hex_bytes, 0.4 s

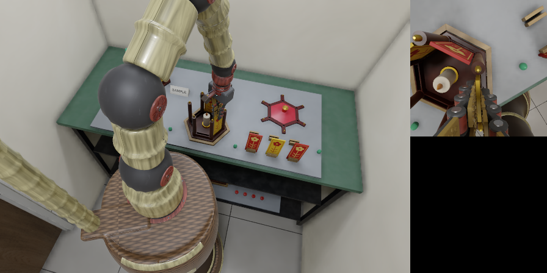R 72 870 662, 0 100 0, 71 0 -70, 4. Base. Camera 1039, 1 84 54, 100 -2 0

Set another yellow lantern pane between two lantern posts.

8018048A97FA809800FFF800800800
